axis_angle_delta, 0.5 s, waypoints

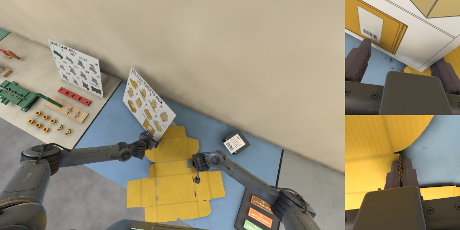R 260 -113 29, 2 10 -99, 20 -98 -10, 7. L 395 154 45, 51 -17 -84, -42 -90 -7, 94. Base. Camera 215 6 944, 36 4 -93, 10 -99 0

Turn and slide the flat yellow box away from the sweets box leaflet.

right position: -0.4 -1.4 -0.5; rotation: -0.80 0.20 -0.56 2.6; gripper: 0.0
left position: 1.5 1.2 0.1; rotation: 0.28 -0.29 0.92 2.7; gripper: 9.4
base: 0.0 0.0 0.0
